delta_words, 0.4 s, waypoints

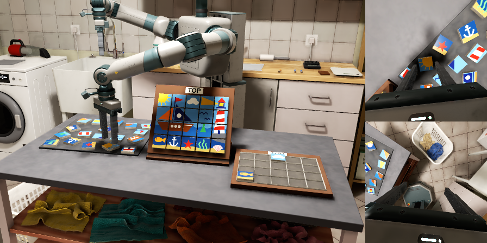R -434 310 1939, 0 100 0, -17 0 98, 128. L -290 559 1323, 0 100 1, -69 0 72, 60. Base. Camera 610, 0 35 94, 100 0 0

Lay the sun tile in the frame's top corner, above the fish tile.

R right 0 L right 2 down 26 near 1 tipaway 0 B500500500
